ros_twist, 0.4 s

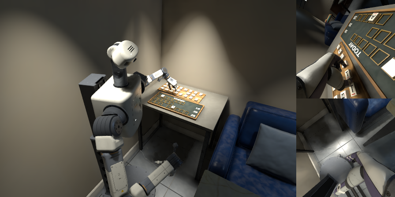R 286 -30 722, -74 26 -62, 68 25 -70, 96, tips 15 -12 123, 21 106 124, 4 106 125, -13 107 122, -28 104 102. L 250 797 824, 14 23 -96, -91 42 -3, 27, tips 14 -18 124, 15 -76 125, 6 -44 74, -10 -40 64, -21 -39 59. Base. Camera 371 -681 1672, -21 81 -54, 97 24 -2

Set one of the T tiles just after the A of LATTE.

right_twist: {linear: {x: 0.000, y: 0.000, z: 0.000}, angular: {x: 0.00, y: 0.00, z: 0.00}}
right_gripper: {position: 0.096}
right_thumb: {thumb_x: 0.000, thumb_y: 0.000, thumb_z: 0.000}
right_index: {index_x: 0.000, index_y: 0.000, index_z: 0.000}
right_middle: {middle_x: 0.000, middle_y: 0.000, middle_z: 0.000}
right_ring: {ring_x: 0.000, ring_y: 0.000, ring_z: 0.000}
right_little: {little_x: 0.000, little_y: 0.000, little_z: 0.000}
left_twist: {linear: {x: 0.057, y: 0.053, z: -0.055}, angular: {x: 0.27, y: -0.11, z: -0.10}}
left_gripper: {position: 0.027}
left_thumb: {thumb_x: 0.002, thumb_y: 0.003, thumb_z: 0.000}
left_index: {index_x: 0.000, index_y: 0.000, index_z: 0.000}
left_middle: {middle_x: 0.000, middle_y: 0.000, middle_z: 0.002}
left_ring: {ring_x: 0.000, ring_y: 0.000, ring_z: 0.003}
left_little: {little_x: 0.000, little_y: 0.000, little_z: 0.000}
cmd_vel: {linear: {x: 0.000, y: 0.000}, angular: {z: 0.000}}
